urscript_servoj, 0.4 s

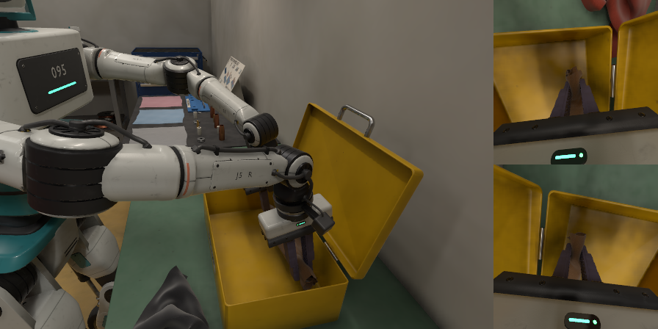R joints 86 21 -102 55 90 -66 -71, 652 -173 41, 20 5 -98, -94 -28 -21, 20. L joints 87 -6 -108 44 -90 70 158, 613 -3 39, 20 5 -98, 94 26 20, 20. Torso joints 362. Base. Camera 521 -600 511, 2 89 -46, 100 -1 3
servoj([1.5002, 0.3592, -1.7813, 0.9535, 1.5754, -1.1469, -1.2378]) # right
rq_move(215) # right
servoj([1.5193, -0.0974, -1.8875, 0.7763, -1.5735, 1.2276, 2.7579]) # left
rq_move(215) # left
set_torso([0.362])
set_base([0.000, 0.000, 0.0000])

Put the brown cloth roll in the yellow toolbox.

servoj([1.4767, 0.3696, -1.7865, 0.9745, 1.5553, -1.1224, -1.2238]) # right
rq_move(231) # right
servoj([1.5020, -0.0925, -1.8997, 0.7977, -1.5893, 1.2059, 2.7925]) # left
rq_move(234) # left
set_base([0.000, 0.000, -0.0001])
